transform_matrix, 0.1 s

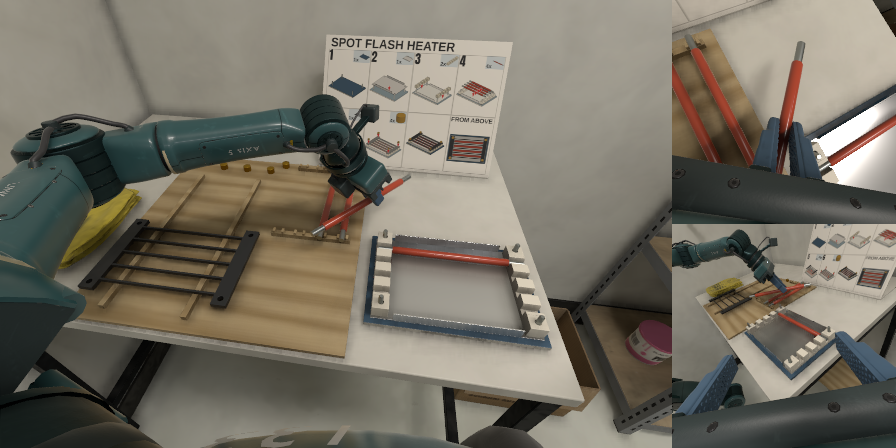R 436 -244 196, 29 91 -31, 95 -30 0, 110. L 575 182 87, 48 -22 -85, -39 -92 1, 13. Base. Camera 104 35 470, 66 31 -68, 43 -90 0
right matrix: 0.089 0.954 0.285 0.436 0.293 -0.299 0.908 -0.244 0.952 0.003 -0.306 0.196; gripper: 0.110
left matrix: 0.781 -0.394 0.484 0.575 -0.328 -0.919 -0.219 0.182 0.531 0.012 -0.847 0.087; gripper: 0.013
base: 0.000 0.000 0.000

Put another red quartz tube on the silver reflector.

right matrix: 0.089 0.954 0.285 0.435 0.293 -0.299 0.908 -0.244 0.952 0.003 -0.306 0.196
left matrix: 0.717 -0.540 0.441 0.565 -0.452 -0.841 -0.296 0.147 0.531 0.013 -0.848 0.087; gripper: 0.009
